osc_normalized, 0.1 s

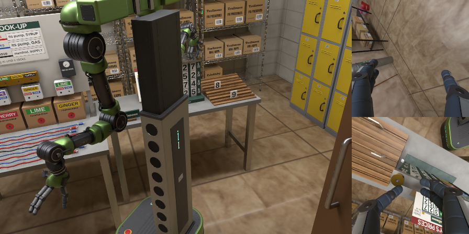R 167 -866 1088, 0 1 -100, 22 98 1, 35, tips 0 -24 144, 12 28 147, -12 28 146. L 87 561 920, 1 59 -81, -2 -81 -59, 126, tips 0 75 145, 12 -74 147, -12 -74 147. Base. Camera -787 989 1760, 46 -74 -49, -86 -50 -6

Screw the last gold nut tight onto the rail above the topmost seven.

[-0.009, 0.001, -0.002, 0.000, 0.000, 0.000, 0.34, 0.000, -0.012, -0.001, 0.000, 0.000, 0.000, 0.000, 0.000, 0.000, 0.000, 0.000, 0.000, 0.000, 0.000, 0.000, -1.00, 0.000, 0.000, 0.000, 0.000, 0.000, 0.000, 0.000, 0.000, 0.000, 0.000, 0.000, 0.000]
